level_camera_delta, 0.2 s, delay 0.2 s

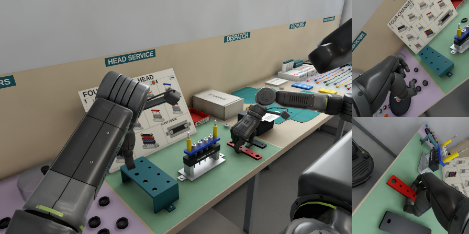R 236 543 823, -6 100 7, -79 0 -62, 14, tips 17 26 106, 17 67 108, 6 43 66, -9 40 59, -21 40 54. L -131 336 480, 0 100 0, 50 0 -86, 16, tips 17 -25 106, 17 -69 107, 6 -43 74, -10 -41 66, -22 -39 60. Base. Camera 1390, -2 43 90, 100 4 0

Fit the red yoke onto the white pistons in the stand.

R496439498500514500486t500508497i502490496m500501497r500501498l500502497 L500500500500500500501t500500500i500500500m500500500r500500500l500500500 B500500500
